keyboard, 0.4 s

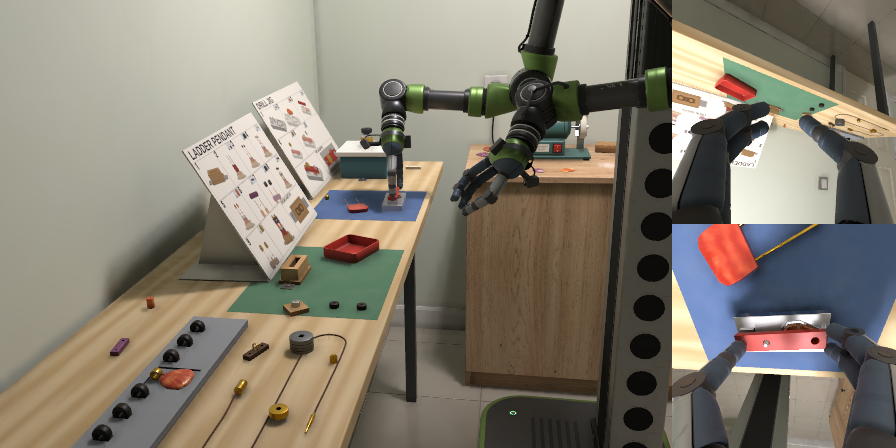R 126 495 1767, 0 100 -9, 15 9 99, 86, tips 0 -51 145, 12 52 147, -12 52 147. L 226 399 1289, -71 71 -2, 13 10 -99, 32, tips 0 25 145, 12 -24 147, -12 -24 146. Base. Camera 542, -2 32 95, 100 5 0

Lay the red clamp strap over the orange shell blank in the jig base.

R> z10 thumb 0 -10 0 index 0 9 0 middle 0 8 0
